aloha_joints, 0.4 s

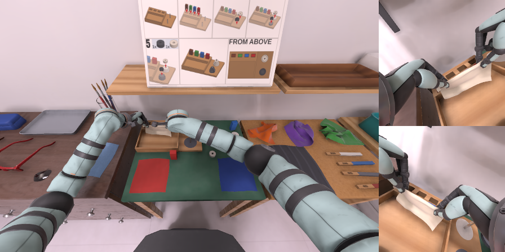R joints 70 12 -54 74 41 -76 101, 606 113 93, 10 37 -92, 99 -3 10, 0, tips 13 32 105, 15 42 105, 5 39 53. L joints 37 35 -10 96 64 -77 50, 608 214 93, 9 -38 -92, -99 3 -10, 0, tips 13 -36 105, 14 -47 107, 5 -38 53. Torso joints 192. Base. Head 0 37. Camera 180 1 568, 66 0 -75, 0 -100 0
[0.646, 0.611, -0.169, 1.677, 1.118, -1.348, 0.878, 0.00, 0.013, -0.036, 0.105, 0.014, -0.047, 0.107, 0.005, -0.038, 0.053, 1.229, 0.207, -0.944, 1.300, 0.724, -1.322, 1.765, 0.00, 0.013, 0.032, 0.105, 0.015, 0.042, 0.105, 0.005, 0.039, 0.053, 0.192, 0.000, 0.000, 0.000, -0.002, 0.650]

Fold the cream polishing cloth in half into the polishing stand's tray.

[0.635, 0.622, -0.189, 1.681, 1.172, -1.425, 0.937, 0.00, 0.015, -0.060, 0.095, 0.019, -0.019, 0.093, 0.005, -0.038, 0.052, 1.202, 0.199, -0.930, 1.307, 0.802, -1.364, 1.763, 0.00, 0.015, 0.053, 0.096, 0.018, 0.021, 0.094, 0.005, 0.038, 0.053, 0.192, 0.000, 0.000, 0.000, -0.002, 0.650]
